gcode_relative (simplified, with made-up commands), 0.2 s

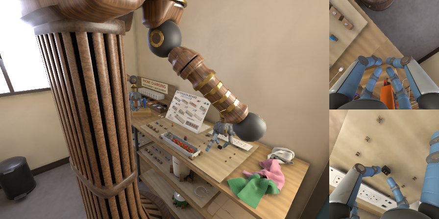R 564 -369 50, 5 -1 -100, 29 96 0, 32, tips 0 -26 179, 146 0 158, 0 26 179, -146 0 157. L 496 453 130, 0 0 -100, -98 18 0, 24, tips 0 22 179, 21 0 179, 0 -21 179, -22 0 179. Camera -393 -626 677, 72 58 -37, 63 -78 0

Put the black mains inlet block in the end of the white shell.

T1 G91 G1 X-0.3 Y0.0 Z-7.0 A0.0 B0.0 C0.0 S31.7
T2 G91 G1 X0.0 Y0.0 Z0.0 A0.0 B0.0 C0.0 S23.7
